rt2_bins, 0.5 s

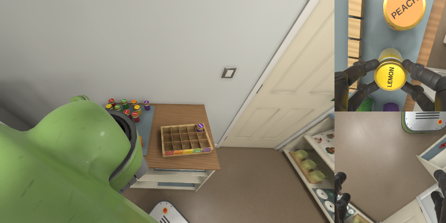R 379 -369 1066, 0 0 -100, 0 100 0, 126, tips 18 -74 147, 18 74 147, -18 74 147, -18 -74 147. L 135 748 953, 0 0 -100, -73 68 0, 32, tips 19 24 146, 18 -24 146, -18 -23 146, -18 24 146. Base. Head 42 47. Camera 90 55 1667, 51 45 -73, 67 -74 0

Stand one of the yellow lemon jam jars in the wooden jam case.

0 128 128 128 128 128 128 0 128 128 128 128 128 128 128 128 128 128 128 128 144 113 172 128 128 128 222 128 126 127 128 131 126 128 131 126 128 124 126 128 128 128 128 128
